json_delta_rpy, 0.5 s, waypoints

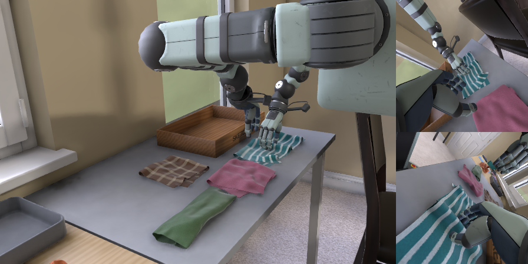R 397 -330 753, 2 3 -100, 7 100 3, 29, tips 13 20 103, 18 61 105, 4 63 105, -11 60 102. L 372 -126 872, 0 -5 -100, -16 99 -5, 40, tips 12 -13 104, 18 -66 105, 3 -65 106, -10 -66 102. Base. Camera -79 778 1223, 54 -77 -33, -82 -56 -4

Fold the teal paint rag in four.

{"right": {"position": {"x": -0.1, "y": -0.6, "z": -3.8}, "rotation": {"roll": 0.7, "pitch": -0.1, "yaw": 0.0}, "grip": 0.39, "thumb": {"thumb_x": 0.0, "thumb_y": -2.8, "thumb_z": 1.1}, "index": {"index_x": 0.0, "index_y": -1.0, "index_z": 0.0}, "middle": {"middle_x": 0.0, "middle_y": -2.5, "middle_z": 0.0}, "ring": {"ring_x": 0.0, "ring_y": 1.4, "ring_z": 0.0}}, "left": {"position": {"x": 0.4, "y": -0.2, "z": -0.2}, "grip": 0.50, "thumb": {"thumb_x": 0.1, "thumb_y": 0.2, "thumb_z": 0.0}, "index": {"index_x": 0.0, "index_y": -0.1, "index_z": 0.0}, "middle": {"middle_x": 0.0, "middle_y": -0.1, "middle_z": 0.0}, "ring": {"ring_x": 0.0, "ring_y": -0.4, "ring_z": 0.0}}}
